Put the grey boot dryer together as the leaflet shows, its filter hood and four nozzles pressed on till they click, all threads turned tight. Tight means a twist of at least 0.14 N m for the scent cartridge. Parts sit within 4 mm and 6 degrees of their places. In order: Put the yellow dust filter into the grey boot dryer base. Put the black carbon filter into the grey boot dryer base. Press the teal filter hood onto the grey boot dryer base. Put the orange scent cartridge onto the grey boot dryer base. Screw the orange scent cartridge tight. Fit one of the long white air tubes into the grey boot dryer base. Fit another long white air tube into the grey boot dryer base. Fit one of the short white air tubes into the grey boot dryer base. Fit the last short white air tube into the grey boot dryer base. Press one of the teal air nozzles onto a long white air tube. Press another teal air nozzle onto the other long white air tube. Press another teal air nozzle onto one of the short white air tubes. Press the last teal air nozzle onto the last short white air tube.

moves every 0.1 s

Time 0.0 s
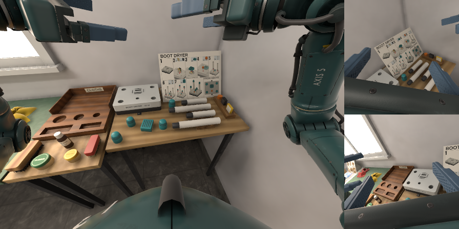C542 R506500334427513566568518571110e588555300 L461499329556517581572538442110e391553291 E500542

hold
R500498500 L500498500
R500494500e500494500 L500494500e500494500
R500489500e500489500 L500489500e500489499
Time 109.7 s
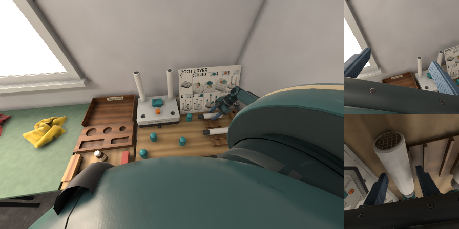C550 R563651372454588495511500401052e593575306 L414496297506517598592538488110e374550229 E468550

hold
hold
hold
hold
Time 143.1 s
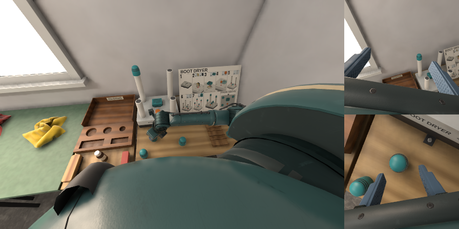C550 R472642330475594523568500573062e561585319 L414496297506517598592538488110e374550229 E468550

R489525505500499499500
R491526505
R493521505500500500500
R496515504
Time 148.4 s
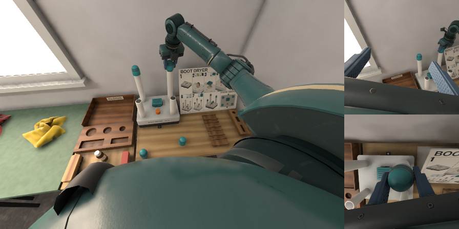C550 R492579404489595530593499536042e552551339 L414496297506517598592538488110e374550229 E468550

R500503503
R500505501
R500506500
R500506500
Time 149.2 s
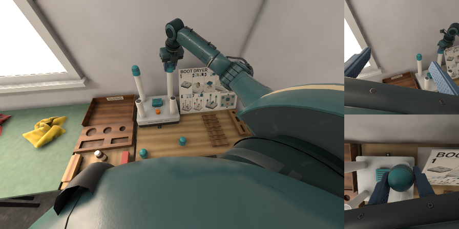C550 R492583405489594531593499536042e552553339 L414496297506517598592538488110e374550230 E468550

R501510500
R501512500
R501514500
R501517500
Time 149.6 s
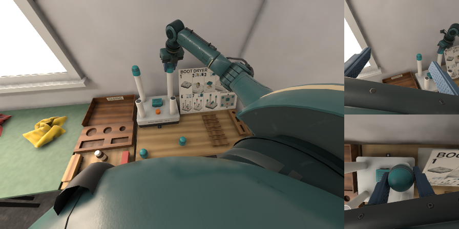C550 R492583405488594532593500536042e552553339 L414496297506517598592538488110e374551230 E468550

R501518500
R501520500
R501523500
R501525500
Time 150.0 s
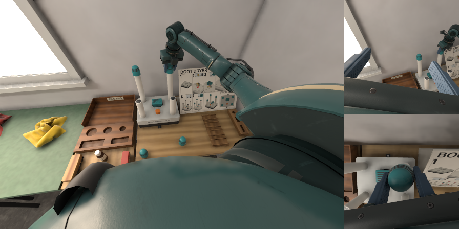C550 R492584405488594533593500536042e553554339 L414496297506517598592538488110e374551230 E468550

R501524500
R501526500
R501529500
R500503503499500500500
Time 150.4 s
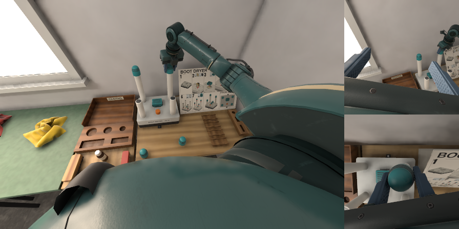C550 R492584406487594533593500536042e553554340 L414496297506517598592538488110e374551230 E468550

hold
hold
hold
R500503500
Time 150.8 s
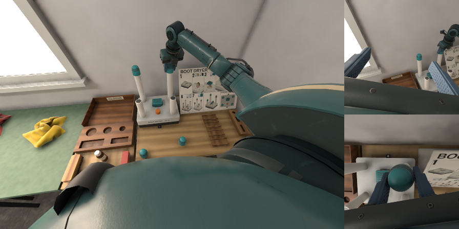C550 R492584405487594533593500536042e553554339 L414495297506517598592538488110e374550230 E468550

hold
R500501501500500500500
hold
hold
hold
R500500500
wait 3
R500500500500500500520
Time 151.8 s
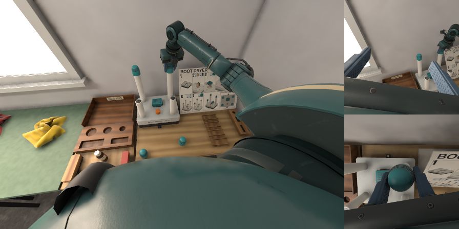C550 R492584405487594532593500536042e553554338 L414496297506517598592538488110e374550229 E468550

hold
hold
hold
hold
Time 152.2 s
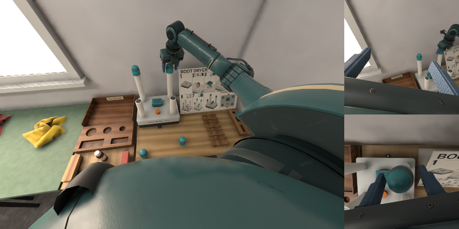C550 R492584405487594532593500536062e553554338 L414496297506517598592538488110e374550229 E468550

R501491496
R503480491
R505484483
R506498474500499500500
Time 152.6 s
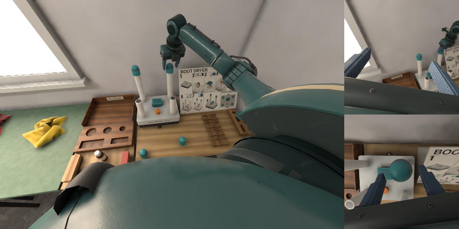C550 R493579401487594532593500536062e556553338 L414496297506517598592538488110e374550229 E468550

R508514467
R508525462499499500500
R509531459
R510532459499498499500
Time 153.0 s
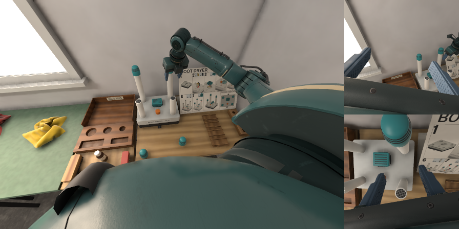C550 R497588385487594532593500537062e568559333 L414496297506517598592538488110e374550229 E468550

R510532459
R509532460499499500500
R509532460499499500500
R510532460499498500500
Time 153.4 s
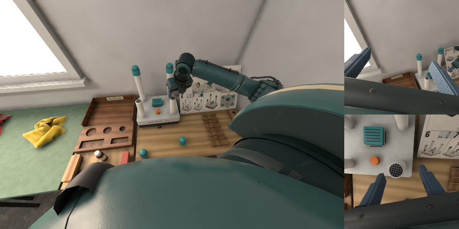C550 R501602367487594531592500539062e579562326 L414496297506517598592538488110e374550229 E468550

R510533460
R510533461500499500500
R510533461500499500500
R510533462499498500500
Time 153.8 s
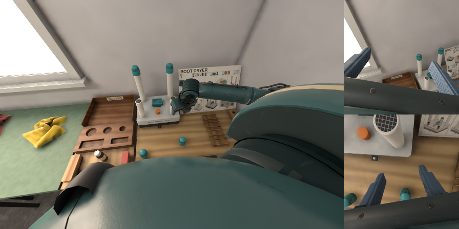C550 R506617349486594531591500541062e588564319 L414496297506517598592538488110e374550229 E468550

R510535462
R510535463499499500500
R510535465
R510533469500499500500
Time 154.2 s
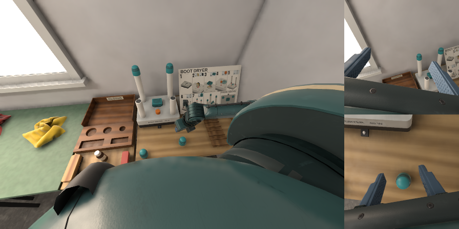C550 R511632333485594529591501542062e593566313 L414496297506517598592538488110e374550229 E468550

R508528475500498500500
R506522481
R503513489
hold
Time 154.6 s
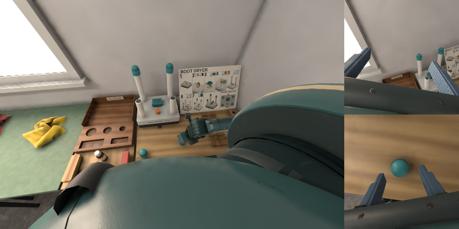C550 R513641324485594529590501544062e594569310 L414496297506517598592538488110e374550229 E468550

hold
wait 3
R500500501
hold
hold
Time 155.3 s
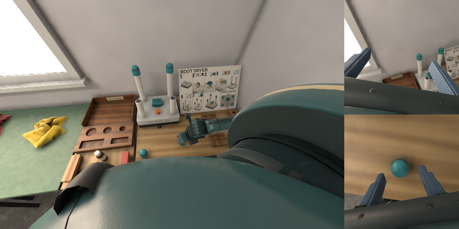C550 R513642324485594529590501544062e594569310 L414496297506517598592538488110e374550229 E468550

R499508500499500499500
R497517501498500498500
R496522502498500498500
R496522504
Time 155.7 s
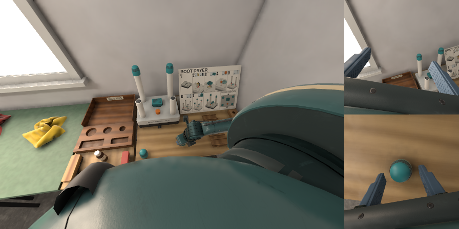C550 R512649325487595527590500544062e592573309 L414496297506517598592538488110e374550229 E468550

R497518504
R499513503
R500507501
hold
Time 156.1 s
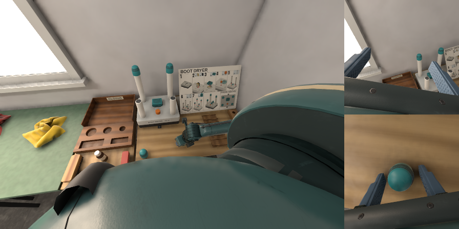C550 R511654326487595527590500544062e590576309 L414496297506517598592538488110e374550229 E468550

hold
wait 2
R500500500500500500471
hold
hold
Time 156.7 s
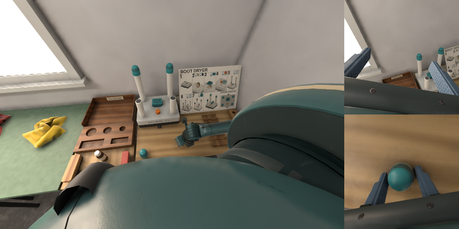C550 R511654326487595527590500544045e590576309 L414496297506517598592538488110e374550229 E468550

hold
hold
hold
R497494502
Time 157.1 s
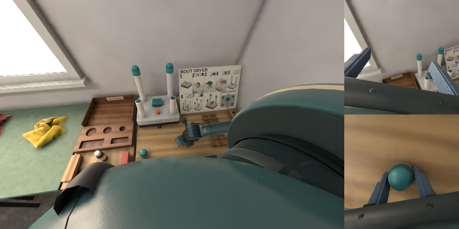C550 R511654326487595527590500544042e590576309 L414496297506517598592538488110e374550229 E468550

R494483504500499500500
R487473508500498500500
R477469513500496500500
R469468517499495500500
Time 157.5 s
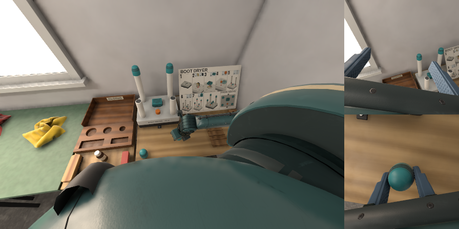C550 R503642330486595526588500548042e587575313 L414496297506517598592538488110e374550229 E468550

R466468519499494500500
R467469519500494500500
R466469519500495500500
R466469520500495500500
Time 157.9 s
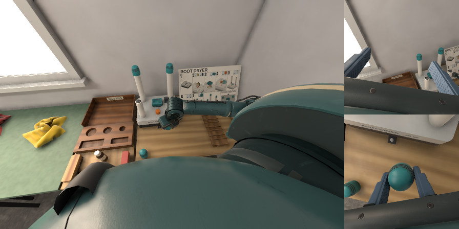C550 R488628339484596524583500555042e574576320 L414496297506517598592538488110e374550229 E468550

R466469520500494500500
R465470520500494500500
R465470520500495500500
R465470520500495500500
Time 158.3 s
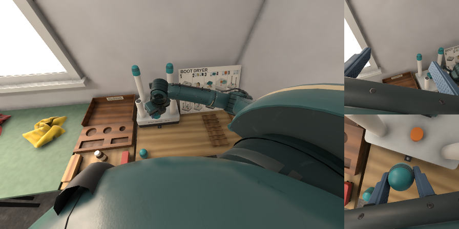C550 R473614348482596523578500562042e559574328 L414496297506517598592538488110e374550229 E468550

R465471520501495500500e462492512
R465473520501495500500e463491510
R466475519500495501500e464488509
R471481517500495501500
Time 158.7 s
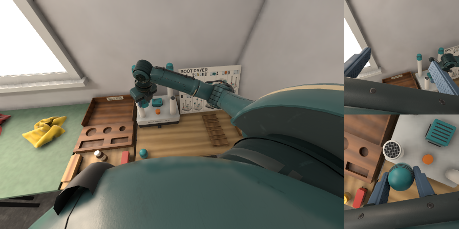C550 R459604356481596521574500568042e542570333 L414496297506517598592538488110e374550229 E468550

R478489513500496500500
R486495508
R494498504
R499500501
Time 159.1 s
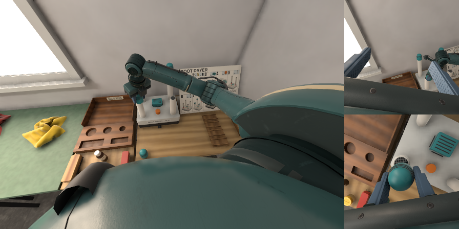C550 R452600360480596521571500570042e535567334 L414495297506517598592538488110e374550229 E468550

hold
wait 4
R500501499
hold
R500500500
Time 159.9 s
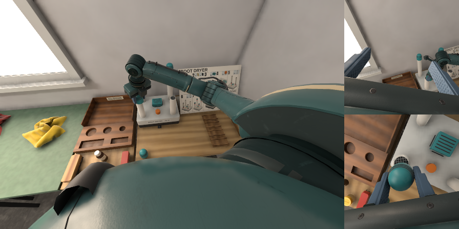C550 R453601359480596521571500570042e535567334 L414496297506517598592538488110e374550229 E468550

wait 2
R499500502
R497500504
R496500504
R496501504
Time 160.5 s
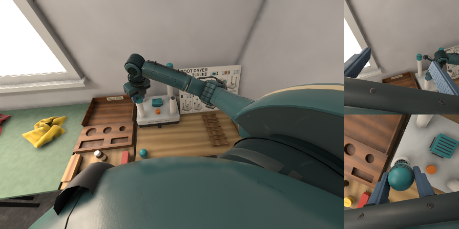C550 R452601361480596521571500570042e534567334 L414496297506517598592538488110e374550229 E468550

R496501504
R496500504
R497501505
R498503503501500501500
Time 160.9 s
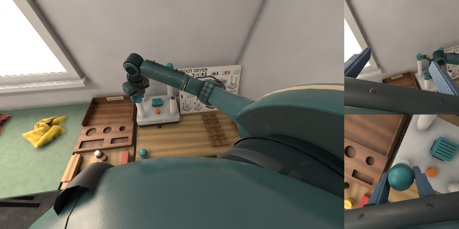C550 R450601363480596521571500570042e533566334 L414496297506517598592538488110e374550229 E468550

R499505501
R500506501500500500500
R500506501
R500506500
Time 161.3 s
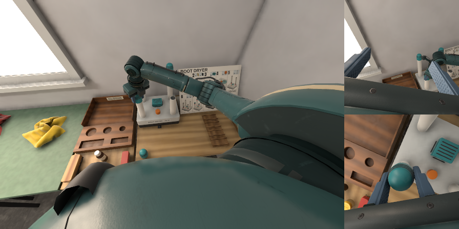C550 R450604363480596521571500570042e533567333 L414495297506517598592538488110e374550229 E468550

R500506500
R501506500
R501508500
R501510500
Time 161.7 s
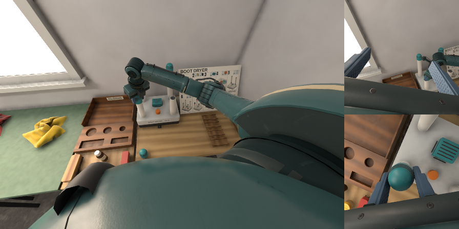C550 R449605363479595522571500570042e533568333 L414495297506517598592538488110e374550230 E468550

R501512500
R501514500
R501516500 L499501502
R501518500
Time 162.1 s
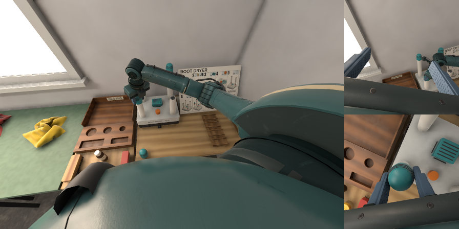C550 R449605363478595523571500570042e533568334 L414496297506517598592538488110e373550230 E468550

R501520500
R501522500
R501524500
R501523500
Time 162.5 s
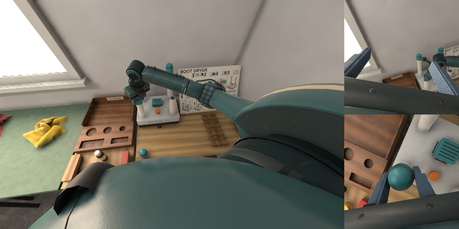C550 R449606364478595523571500570042e533569334 L414496297506517598592538488110e373550230 E468550

R501525500
R499502502499500500500
R500502501498500498500
hold
